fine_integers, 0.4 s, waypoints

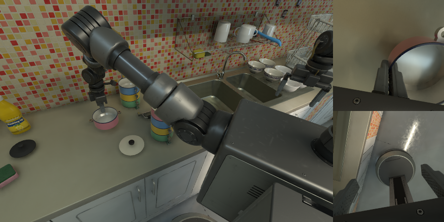R 457 -7 322, 0 0 -100, 0 -100 0, 110. L 155 773 87, 0 0 -100, -50 -87 0, 4. Base. Camera -256 186 678, 67 34 -66, 51 -86 7
45677,-679,32185,31407,-4,-3,11000,15547,77259,8705,-30328,8035,-24,362,0,0,0

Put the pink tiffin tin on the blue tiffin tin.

45687,-697,32183,31412,-4,0,11000,17847,79279,21607,-31369,1595,53,0,1,-2,1
